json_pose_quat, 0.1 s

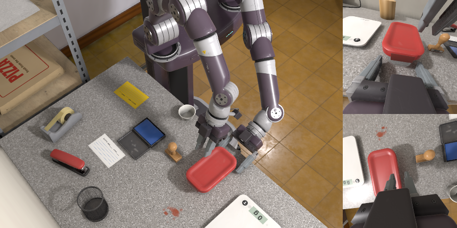R 447 -355 103, 3 -42 -91, -100 0 -3, 26. L 501 -289 20, -1 -93 -36, -100 1 0, 94. Camera 912 -819 1233, -46 35 -82, 66 75 -6
{"right": {"position": [0.447, -0.355, 0.103], "rotation": [0.140, 0.687, -0.695, 0.161], "gripper": 0.026}, "left": {"position": [0.501, -0.289, 0.020], "rotation": [0.403, 0.579, -0.586, 0.399], "gripper": 0.094}}

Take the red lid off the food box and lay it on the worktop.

{"right": {"position": [0.446, -0.355, 0.103]}, "left": {"position": [0.501, -0.310, 0.018], "rotation": [0.405, 0.578, -0.581, 0.406]}}
